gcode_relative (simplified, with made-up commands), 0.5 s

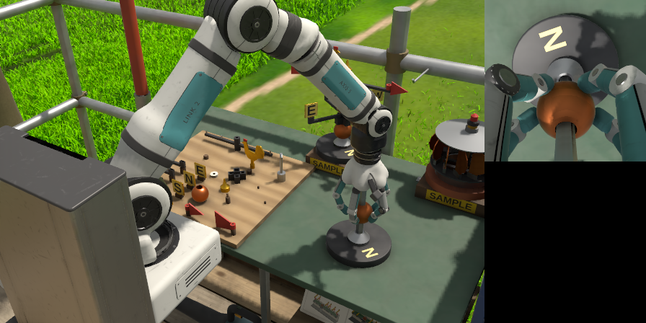R 537 -245 110, 0 0 -100, 31 95 0, 50, tips 0 -31 146, 31 -10 146, 20 27 146, -20 27 146, -31 -10 146. Base. Camera -421 -590 901, 68 49 -54, 56 -83 -5

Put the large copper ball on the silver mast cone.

G91 G1 X-0.3 Y0.4 Z-2.0 A0.0 B0.0 C0.0 S34.9
M100 (thumb) 0.0 -8.0 3.4
M100 (index) 11.0 -4.8 5.9
M100 (middle) 6.1 10.0 5.0
M100 (ring) -7.4 9.3 5.4
M100 (little) -10.1 -3.8 5.0
